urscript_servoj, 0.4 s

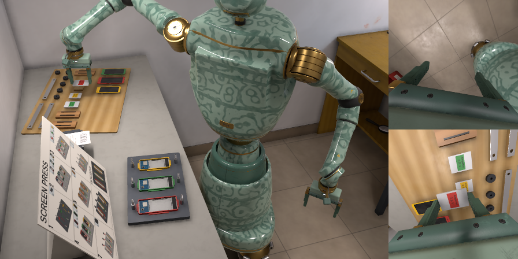R joints 63 118 -82 95 127 -74 -36, 215 -671 890, 0 -1 -100, 51 -86 1, 67. L joints -41 27 6 98 43 -55 13, 83 407 528, 1 0 -100, 0 -100 0, 110. Torso joints 265. Base. Camera 1240 459 1744, -69 -38 -61, -48 87 0
servoj([1.1029, 2.0620, -1.4376, 1.6569, 2.2103, -1.2949, -0.6269]) # right
rq_move(99) # right
servoj([-0.7181, 0.4689, 0.0991, 1.7064, 0.7544, -0.9611, 0.2194]) # left
rq_move(0) # left
set_torso([0.265])
set_base([0.000, 0.000, 0.0000])

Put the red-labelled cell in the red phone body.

servoj([1.0209, 2.0284, -1.2235, 1.9821, 2.1145, -1.3637, -0.1928]) # right
rq_move(104) # right
servoj([-0.7157, 0.4689, 0.0976, 1.7025, 0.7550, -0.9600, 0.2178]) # left
set_base([0.000, 0.000, 0.0003])
